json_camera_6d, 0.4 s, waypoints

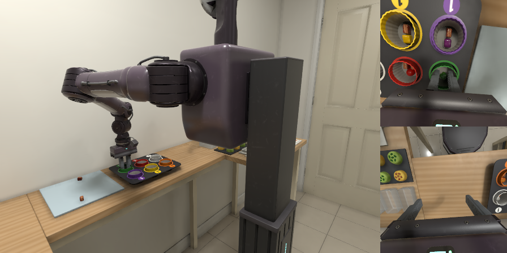R 31 29 1190, 2 97 22, -70 17 -69, 110. L -303 201 974, 2 97 22, -70 17 -70, 21. Base. Camera 442, -2 -97 -23
{"right": {"position": [0.031, 0.029, 1.190], "rotation": [0.714, 0.146, -0.685, -0.700, 0.170, -0.693], "gripper": 0.110}, "left": {"position": [-0.303, 0.201, 0.974], "rotation": [0.716, 0.144, -0.683, -0.697, 0.173, -0.695], "gripper": 0.021}, "base": [0.000, 0.000, 0.000]}

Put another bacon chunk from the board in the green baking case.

{"right": {"position": [0.031, 0.029, 1.190], "rotation": [0.714, 0.146, -0.685, -0.700, 0.170, -0.693], "gripper": 0.110}, "left": {"position": [-0.306, 0.158, 0.957], "rotation": [0.707, 0.149, -0.692, -0.707, 0.171, -0.686], "gripper": 0.021}, "base": [0.000, 0.000, 0.000]}
